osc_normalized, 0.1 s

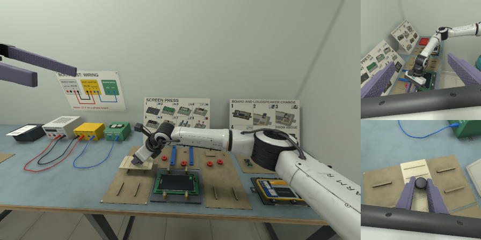R 592 136 74, 35 55 -76, 84 -54 1, 27. L 463 218 471, 12 -92 -38, -99 -14 3, 128. Base. Camera 160 -12 506, 87 -12 -48, -13 -99 0

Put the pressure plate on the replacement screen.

[-0.063, -0.103, 0.045, 0.000, 0.000, 0.000, 0.67, 0.000, 0.000, 0.000, 0.000, 0.000, 0.000, -1.00, 0.000, 0.000, 0.000]
